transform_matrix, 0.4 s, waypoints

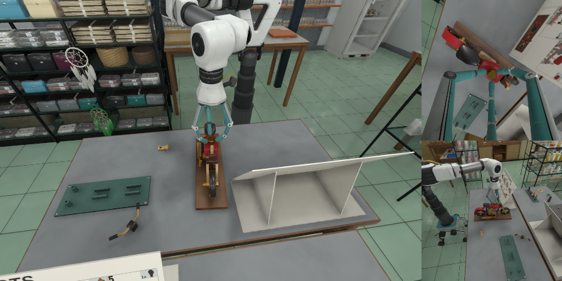R 706 -353 989, 0 0 -100, 100 1 0, 30, tips 0 -22 200, 19 11 199, -19 10 200. Base. Camera 1154 -423 1411, -71 11 -69, 15 99 0
matrix: -0.013 1.000 -0.002 0.706 1.000 0.013 0.003 -0.353 0.003 -0.002 -1.000 0.989; gripper: 0.030; thumb: 0.000 -0.022 0.200; index: 0.019 0.011 0.199; middle: -0.019 0.010 0.200
base: 0.000 0.000 0.000

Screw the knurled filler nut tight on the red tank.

matrix: -0.894 0.448 0.000 0.707 0.448 0.894 0.001 -0.353 0.001 0.001 -1.000 0.989; thumb: 0.000 -0.021 0.199; index: 0.018 0.010 0.199; middle: -0.018 0.010 0.199
